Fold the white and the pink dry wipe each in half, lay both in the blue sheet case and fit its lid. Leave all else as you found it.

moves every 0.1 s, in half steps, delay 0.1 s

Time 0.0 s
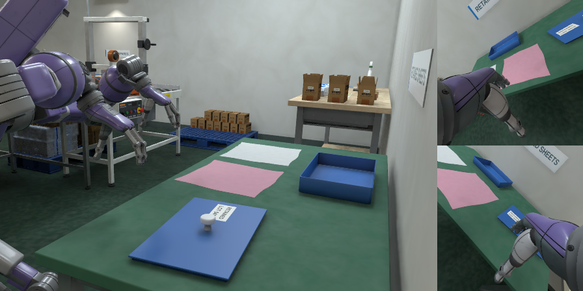C513 R443559470500600500599500489096t515488623i521606624m504606625r487607622e414513397 L451556562500600500401500511096t515512623i521394624m504394625r487393622e379552602

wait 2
B501502499
B501505499
B502508498
B502510498
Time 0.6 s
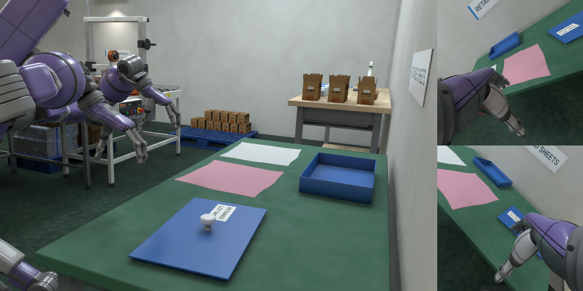C513 R443559471500600500599500489096t515488623i521606624m504606625r487607622e414513397 L452556563500600500401500511096t515512623i521394624m504394625r487393622e380552603

B503512497
B504514496
B505516495
B505518495
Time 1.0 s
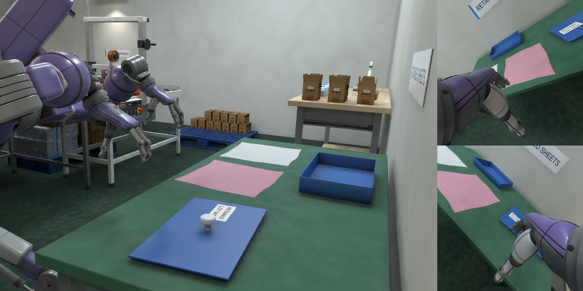C513 R445559475500600500599500488096t515488623i521606624m504606625r487607622e415513401 L455556567500600500401500512096t515512623i521394624m504394625r487393622e383552607

B505521495
B506523494
B506525494
B507526493
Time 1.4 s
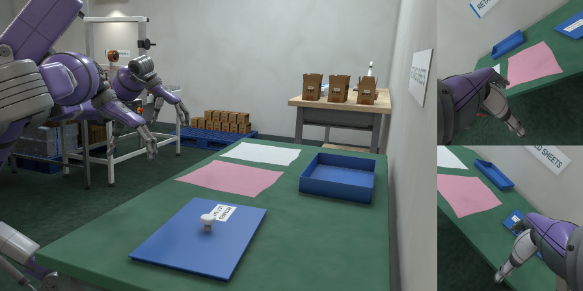C513 R448559481500600500599500486096t515488623i521606624m504606625r487607622e417513408 L459556573500600500401500514096t515512623i521394624m504394625r487393622e388552615

B508528493
B508530492
B508532492
B509533491
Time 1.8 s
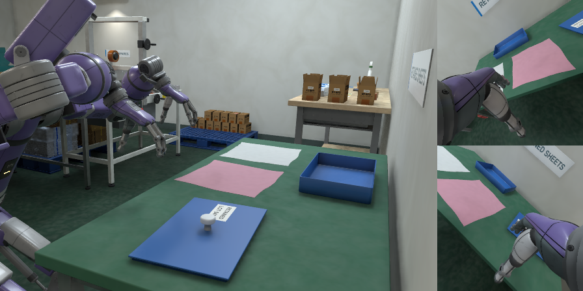C513 R452559490500600500599500484096t515488623i521606624m504606625r487607622e420513417 L466556582500600500401500516096t515512623i521394624m504394625r487393622e395552624

B510534491
B510536490
B510538490
B510539490
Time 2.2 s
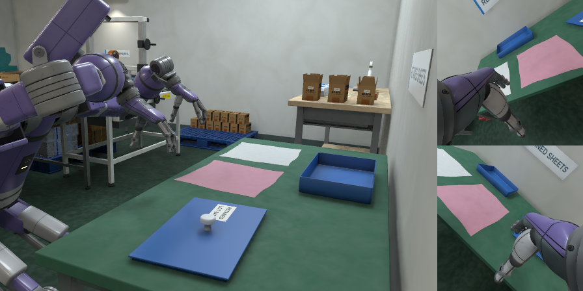C513 R458559501500600500598500481096t515488623i521606624m504606625r487607622e424513429 L474556592500600500402500519096t515512623i521394624m504394625r487393622e404552636

B510540490
B511540489
B511541489
B511541489
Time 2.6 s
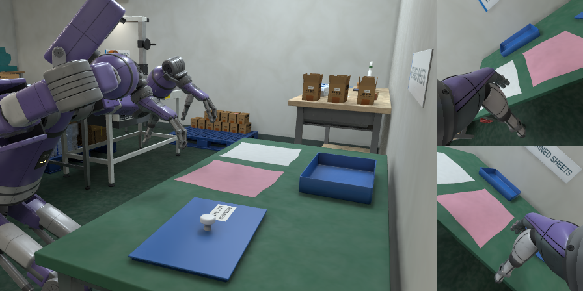C513 R465559513500600500598500478096t515488623i521606624m504606625r487607622e428513442 L484556604500600500402500522096t515512623i521394624m504394625r487393622e415552650

B511542489
B512543489
B512543489
B512543489
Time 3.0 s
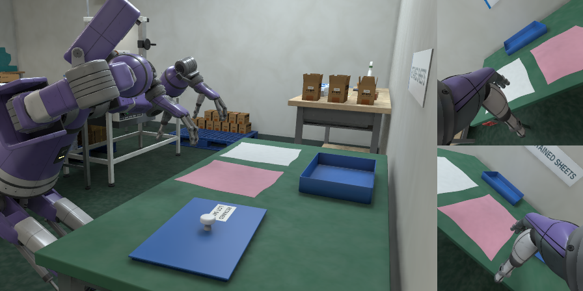C513 R472559526500600500597500475096t515488623i521606624m504606625r487607622e433513455 L494556616500600500403500525096t515512623i521394624m504394625r487393622e427552664

B511543489
B511541489
B511541489
B511541489
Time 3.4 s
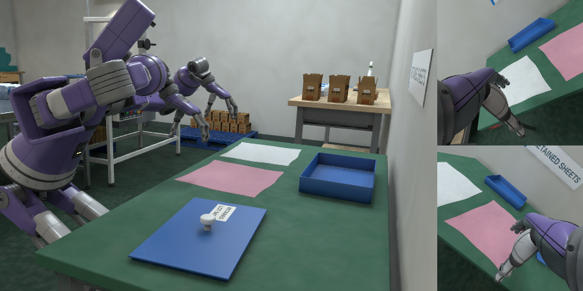C513 R480559538500600500596500472096t515488623i521606624m504606625r487607622e439513469 L505556627500600500404500528096t515512623i521394624m504394625r487393622e439552678

B511541489
B511539490
B510538490
B510537490
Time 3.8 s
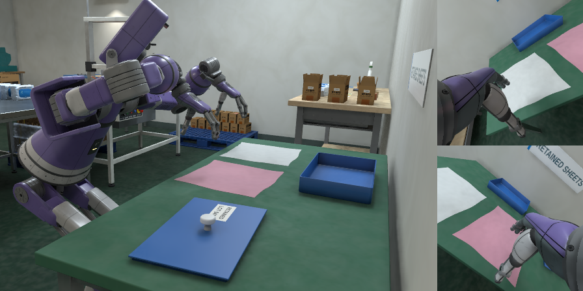C513 R489559549500600500595500469096t515488623i521606624m504606625r487607622e445513482 L516556638500600500405500531096t515512623i521394624m504394625r487393622e452552690

B510537490
B509535491
B509533491
B509533491
